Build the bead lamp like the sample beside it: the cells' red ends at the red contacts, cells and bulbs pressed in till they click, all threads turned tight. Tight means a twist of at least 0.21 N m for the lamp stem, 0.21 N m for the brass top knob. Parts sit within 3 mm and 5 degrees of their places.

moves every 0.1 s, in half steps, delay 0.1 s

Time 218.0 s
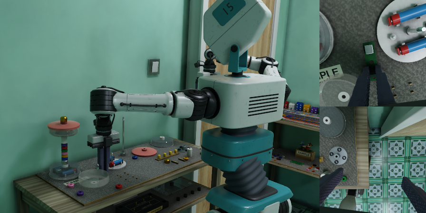C512 R567593717500600500580500560128e639539701 L446649604500600500577500564013e457556534

L514458509500510500500
L531442517500520500500
L549440526500532500500
L563448536498538500500
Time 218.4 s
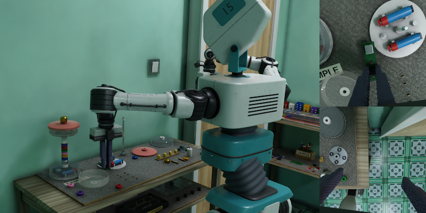C512 R567593717500600500580500560128e639539700 L449640606500600501582500557013e458554533

L574472543498542500500
L580500547500542498500
L582524545500542498500e493488564
L580540543500542498500
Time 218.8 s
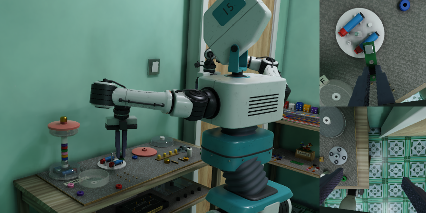C512 R567593717500600500580500560128e639539701 L465633615499600500596501529013e456551542

L572546541502540498500
L561548536502534498500
L539540522502522500500
L518532511502510500500
